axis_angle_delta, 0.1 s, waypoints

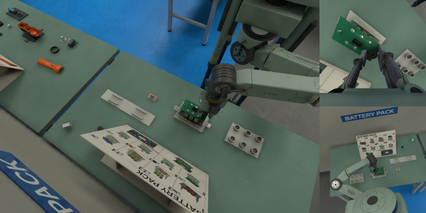R 553 -28 100, -1 0 -100, -58 81 1, 29. Base. Camera 893 -24 757, -36 -25 -90, -53 85 -3

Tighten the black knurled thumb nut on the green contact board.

position: 0.1 0.0 0.0; rotation: 0.01 -0.03 1.00 18.7
base: 0.0 0.0 0.0
